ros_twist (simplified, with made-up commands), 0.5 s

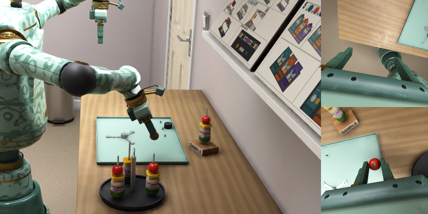R 519 -225 108, 46 1 -89, 3 -100 0, 30. L 348 342 302, 0 0 -100, 0 -100 0, 110. Base. Camera 311 -1795 771, 13 93 -34, 99 -12 5

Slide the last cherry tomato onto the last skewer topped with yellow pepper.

right_twist: {linear: {x: -0.110, y: -0.185, z: 0.098}, angular: {x: 0.00, y: 0.00, z: 0.00}}
right_gripper: {position: 0.020}
left_twist: {linear: {x: 0.000, y: 0.000, z: 0.000}, angular: {x: 0.00, y: 0.00, z: 0.00}}
left_gripper: {position: 0.110}
cmd_vel: {linear: {x: 0.000, y: 0.000}, angular: {z: 0.000}}
